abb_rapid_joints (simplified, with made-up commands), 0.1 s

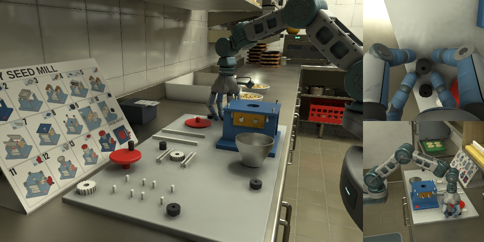R joints 70 -46 42 78 0 60 -57, 546 -344 884, 0 0 -100, 83 56 0, 40, tips 0 -30 157, 30 0 158, 0 30 158, -29 0 157. Torso joints 573. Base. Camera 308 717 1199, 35 -89 -30, -93 -37 1
MoveAbsJ [70.2,-46.4,41.9,77.6,-0.3,60.5,-57.5], v10, fine, tool0;
g_MoveTo 40.3;
Set_thumb [0.0,-29.5,157.5];
Set_index [29.8,0.0,157.6];
Set_middle [0.0,29.8,157.7];
Set_ring [-29.5,0.0,157.4];
Set_torso [572.7];
Set_base [0.0,0.0,0.0];

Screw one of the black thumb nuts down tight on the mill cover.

g_MoveTo 30.5;
Set_thumb [0.0,-24.5,157.5];
Set_index [24.8,0.0,157.6];
Set_middle [0.0,23.8,157.7];
Set_ring [-24.5,0.0,157.4];
Set_base [0.2,0.0,0.0];
